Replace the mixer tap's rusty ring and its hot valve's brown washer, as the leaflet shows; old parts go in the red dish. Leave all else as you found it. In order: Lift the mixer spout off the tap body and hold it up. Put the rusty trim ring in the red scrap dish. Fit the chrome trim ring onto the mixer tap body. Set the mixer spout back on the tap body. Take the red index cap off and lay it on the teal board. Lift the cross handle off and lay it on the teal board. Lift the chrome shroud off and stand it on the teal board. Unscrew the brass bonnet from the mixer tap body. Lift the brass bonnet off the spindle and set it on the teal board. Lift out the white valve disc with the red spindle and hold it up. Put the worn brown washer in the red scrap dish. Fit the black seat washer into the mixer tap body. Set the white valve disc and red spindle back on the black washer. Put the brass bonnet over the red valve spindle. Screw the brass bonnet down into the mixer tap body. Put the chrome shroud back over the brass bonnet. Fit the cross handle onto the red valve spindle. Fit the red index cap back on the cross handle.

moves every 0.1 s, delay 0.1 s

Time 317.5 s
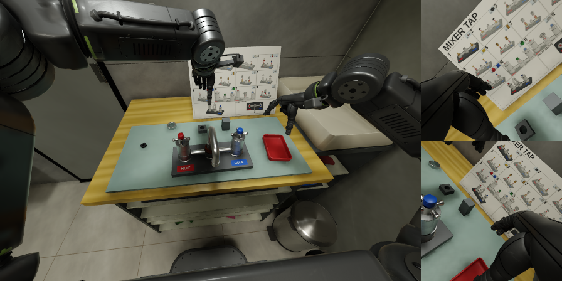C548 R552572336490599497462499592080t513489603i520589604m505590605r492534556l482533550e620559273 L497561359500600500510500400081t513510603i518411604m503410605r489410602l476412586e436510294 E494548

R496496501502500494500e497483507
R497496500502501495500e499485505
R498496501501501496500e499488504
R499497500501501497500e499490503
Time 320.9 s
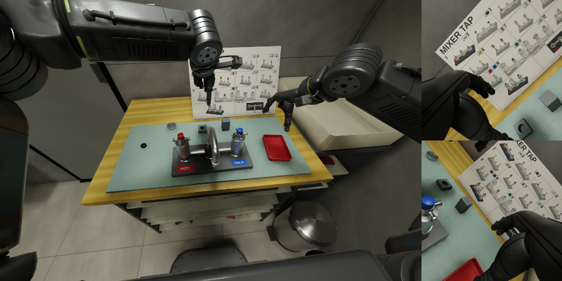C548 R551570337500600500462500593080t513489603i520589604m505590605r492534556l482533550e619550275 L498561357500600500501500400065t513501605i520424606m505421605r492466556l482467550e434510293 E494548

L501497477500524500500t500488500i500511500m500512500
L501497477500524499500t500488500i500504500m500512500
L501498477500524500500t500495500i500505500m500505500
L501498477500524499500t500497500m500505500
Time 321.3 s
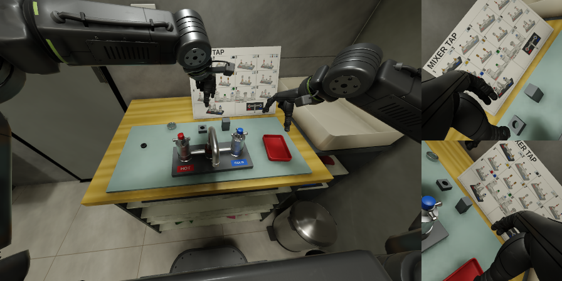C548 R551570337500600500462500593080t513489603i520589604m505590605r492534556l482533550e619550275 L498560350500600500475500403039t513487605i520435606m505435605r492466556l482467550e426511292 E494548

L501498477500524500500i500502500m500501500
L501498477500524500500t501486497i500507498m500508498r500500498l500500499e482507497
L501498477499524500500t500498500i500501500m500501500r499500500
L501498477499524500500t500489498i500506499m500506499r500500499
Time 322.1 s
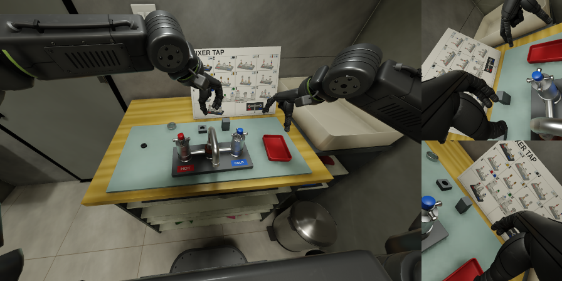C548 R551570337500600500462500593080t513489603i520589604m505590605r492534556l482533550e619550275 L499560336500600500429500430030t512481604i520439605m505439605r492466556l482467550e414516290 E494548

L501498476500524500500
L502498476500524500500e493510501
L501498477500523500500
L501498477500523500500
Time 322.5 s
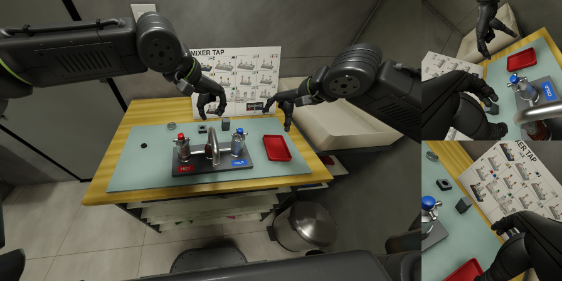C548 R551570337500600500462500593080t513489603i520589604m505590605r492534556l482533550e619550275 L500559329500600501413500451032t512483604i520438606m505438605r492466556l483467550e410520290 E494548

L501499477499524500500
L501499477499523500500
L501500479499522500500
L501500483500518500500
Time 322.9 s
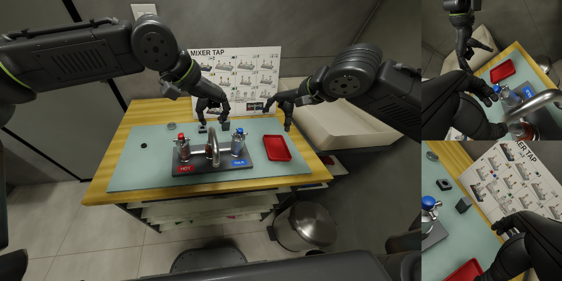C548 R551570337500600500462500593080t513489603i520589604m505590605r492534556l482533550e619550275 L501559322500600500403500475032t512483604i520438606m505438605r492466556l483467550e409524291 E494548

L500501488500512500500
L500500494
hold
hold
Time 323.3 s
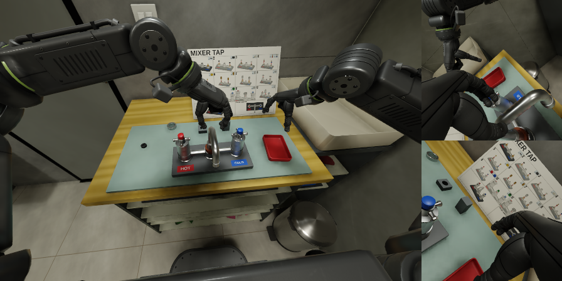C548 R551570337500600500462500593080t513489603i520589604m505590605r492534556l482533550e619550275 L501559318500600500401500488032t512483604i520438606m505438605r492466556l483467550e409527292 E494548

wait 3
L499499498
L498499497
hold
hold
L499499499
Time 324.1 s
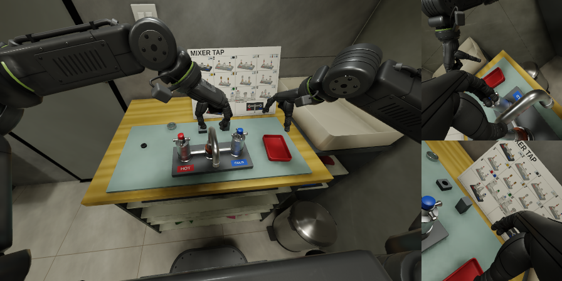C548 R551570337500600500462500593080t513489603i520589604m505590605r492534556l482533550e619550275 L501559318500600500401500488032t512483604i520438606m505438605r492466556l483467550e409527292 E494548

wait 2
L500510499
L500519499e499507502
L500523499499500499500e498509502
L499520499
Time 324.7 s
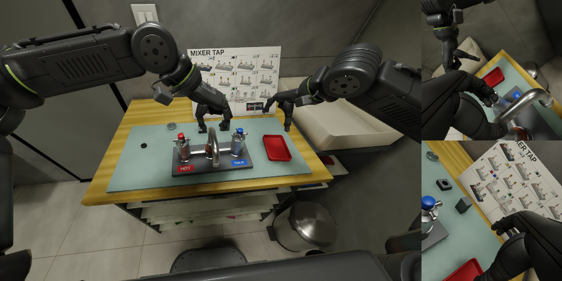C548 R551570337500600500462500593080t513489603i520589604m505590605r492534556l482533550e619550275 L501562318500600500401500488032t512483604i520438606m505438605r492466556l483467550e409528293 E494548

L499513499
hold
hold
hold
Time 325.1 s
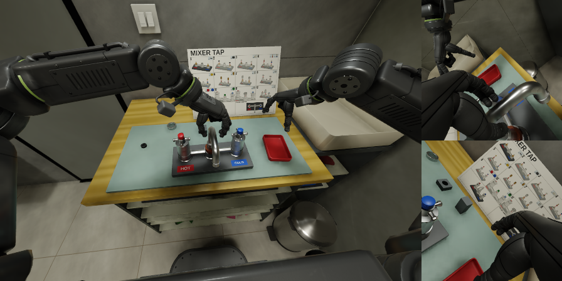C548 R551570337500600500462500593080t513489603i520589604m505590605r492534556l482533550e619550275 L501567318500600499401500488032t512483604i520438606m505438605r492466556l483467550e408530293 E494548

hold
Lt500495500i500506500m500505500
hold
Lt500495500i500506500m500505500
Lt500496500i500506500m500505500
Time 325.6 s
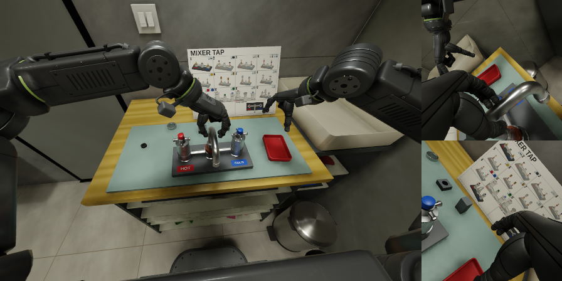C548 R551570337500600500462500593080t513489603i520589604m505590605r492534556l482533550e619550275 L501567318500600499401500488024t512479604i520443606m505442605r492466556l483467550e408530293 E494548

Lt500496500i500506500m500505500
Lt500496500i500506500m500505500
Lt500496500i500506500m500505500
Lt500501500i500501499m500505500
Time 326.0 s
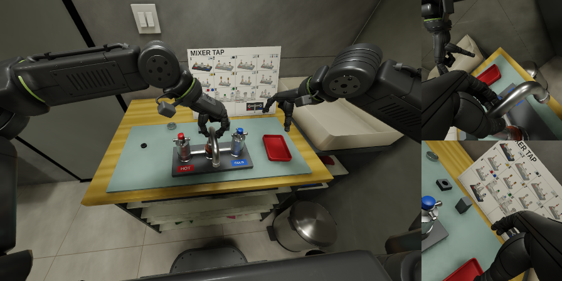C548 R551570337500600500462500593080t513489603i520589604m505590605r492534556l482533550e619550275 L501567318500600499401500488016t512476605i520448606m505447606r492466556l483467550e408530293 E494548

Lt501493498i499505498m500503498
Lt502479493i498511496m499508496r500500498l500500499
Lt504468485i497517493m499513492l500500498
Lt504466483i497518492m499515492r500500497
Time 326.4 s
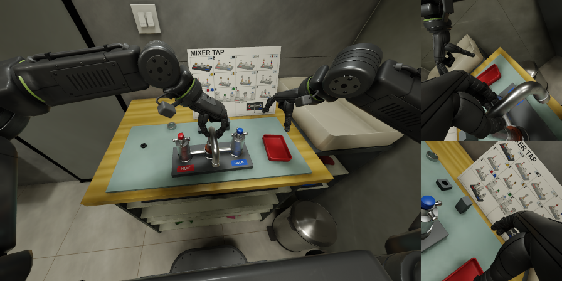C548 R551570337500600500462500593080t513489603i520589604m505590605r492534556l482533550e619550275 L501567318500600499401500488013t513475604i520449606m505449605r492466555l482467549e408530293 E494548

Li497519492m499516492l500500498
Lt504468484r500500498l500500498
Lr500500498
L499497500r500500498l501500498
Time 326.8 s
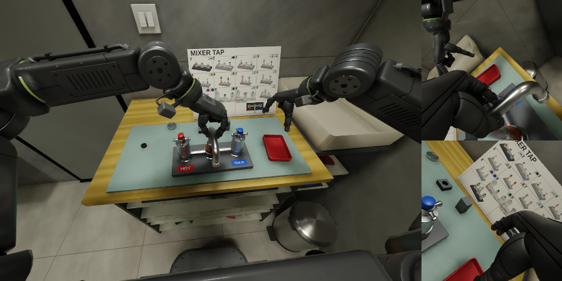C548 R551570337500600500462500593080t513489603i520589604m505590605r492534556l482533550e619550276 L501567318500600499401500488011t512474604i519450606m502450605r492467552l482467547e408530293 E494548

L499496500
L499493500r500500498l500499498
L499491500
L499488500
L499488500m503516491r500499498l500499498
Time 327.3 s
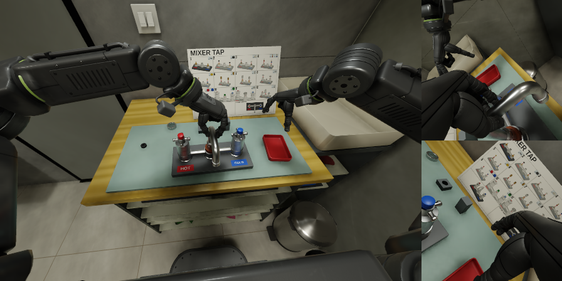C548 R551570337500600500462500593080t513489603i520589604m505590605r492534556l482533550e619550275 L501566318500600499401500488011t512474604i519450606m501450605r492467549l482466544e408530293 E494548

L499494499
L499497499
hold
Lt503467483i497519491m501515492r499499499
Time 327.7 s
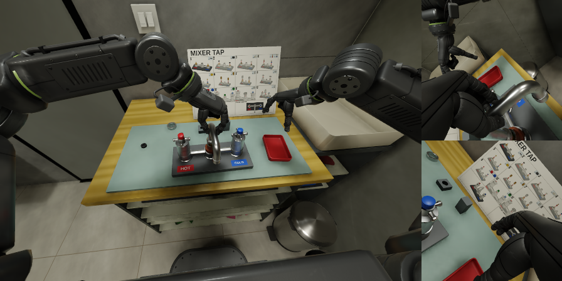C548 R551570337500600500462500593080t513489603i520589604m505590605r492534556l482533550e619550275 L501564318500600499401500488011t512474604i519450606m503450605r492466548l482465543e408529293 E494548

hold
Rt500503501i500495501m500497500 L499498499t503468485i496518492m501514493
Rt500508501i500489501m500492500 L499491499t505469486i493513494r500499500
R499498499t500512501i500486501m500488500 L498482499t507470487i493511495m498513493
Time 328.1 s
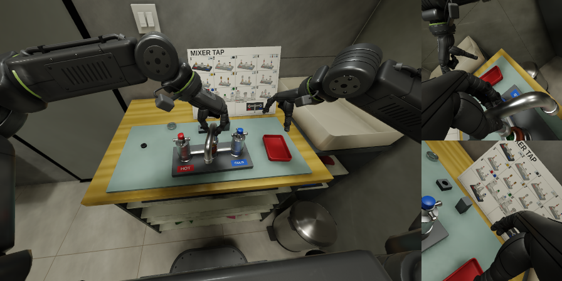C548 R551570337500600500462500593080t513491604i520586605m505588605r492534556l482533550e619550275 L501564318500600499401500488010t508475604i524455604m507449605r491465547l482465543e408529293 E494548

R496495498t500512500i500488500m500488500 L494469498501499500500t509471487
R490491497t500510500i500496500m500490500 L486460498501497500500t509472488i496511495m497513494
R475490494t500505500i500497500m500495500e490490518 L472458499500496500500e485485484
R459493491t500505500i500498500e483484526 L457463500500495500500e475490478
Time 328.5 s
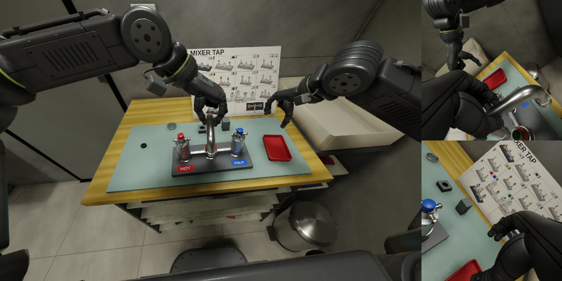C548 R549568337500600500462500593056t513505604i520573605m505574605r492534556l482533550e619550276 L499554318500600500401500486012t511475604i519451605m504450605r492464547l482465543e408526291 E494548

R446500489t500511500i500494500m500496500r500500498l500500499e476480533 L444473500500495500500t505473488i499514494m500511495e466498473
R438507488t500503500i501500500m500498500r500500499l500500501e471477537 L436482500500495500500m500510495e463506471
R436513487t500498500i500501500m500499500r500500501e466473537 L433491500500495500500e461512469
R436516487r500500501l500500501e462469536 L432498500500495501500e462511465
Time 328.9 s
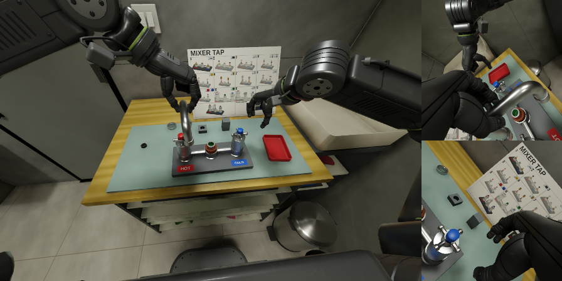C548 R533569334500600500462500593047t513511605i520570606m505571605r492534555l482533550e612544286 L482546319501600500402501481011t513475604i520451605m505450605r492464547l482465543e398524283 E494548

R438520487e457466534 L432503500500495501500e464510462
R439524487e452464531 L432507500500495501500e466512461
R443528487e448464528 L432509500500495500500e470512461
R448531488e447467524 L433512500499495500500t503474489e474513462
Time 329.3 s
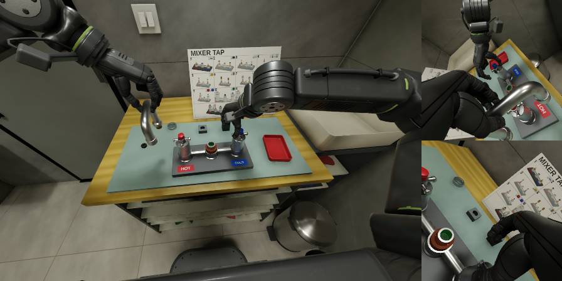C548 R513576330500600500462500593052t513507605i520572605m505572605r492534556l482533551e599534297 L460547319501600500403501475011t513474604i521451605m506450605r492464547l482465543e386528271 E494548

R462529491e457479518 L433513500499495500500e477514464
R476525494e471492513 L434514500500495501500
R489516497 L435516501500495501500
L436517501500495501500
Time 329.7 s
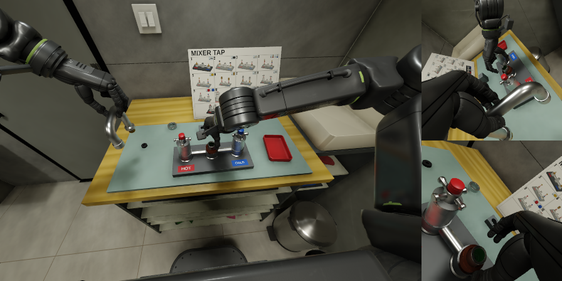C548 R501585328501600500462500593052t513507605i520572605m505572605r492534556l482533551e585525304 L439551320501600500405501470012t513474604i521451605m506450605r492464547l482465543e378533259 E494548

L437518500500495501500e489510472
L441518500500495501500e492503474
L452516499500496501500e495498479
L465513500500497501500e497499486
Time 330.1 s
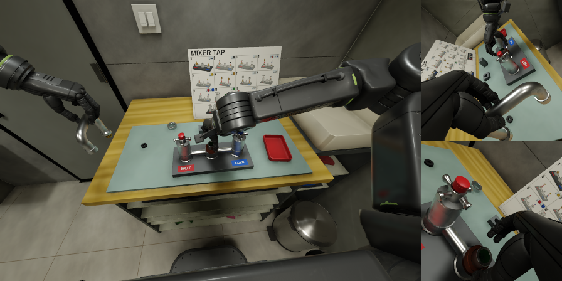C548 R500586327500600500462500593052t513507605i520572605m505572605r492534556l482533551e584526305 L418557320501600500406501465012t513474604i521451605m506450605r492464547l482465543e374537249 E494548

L480507500500498501500e499498494
hold
L498500499
hold
